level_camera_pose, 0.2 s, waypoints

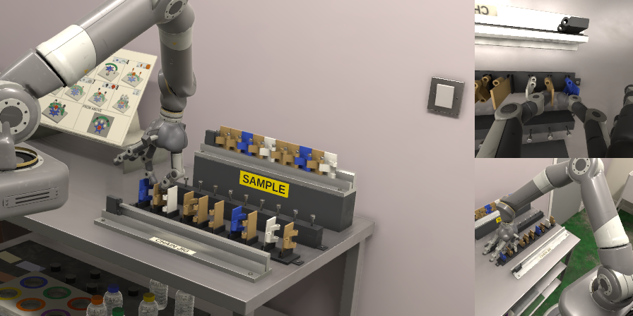R -154 679 1971, -13 99 9, -82 -15 56, 10, tips 0 -17 176, 30 125 157, 0 16 178, -30 125 157. Base. Camera 775, 2 29 96, 100 -8 0
R461670743487599509418485556010t500500500i500500500m500500500r500500500 B500500500

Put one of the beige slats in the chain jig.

R462670743487599509418485556002t500505500m500496500
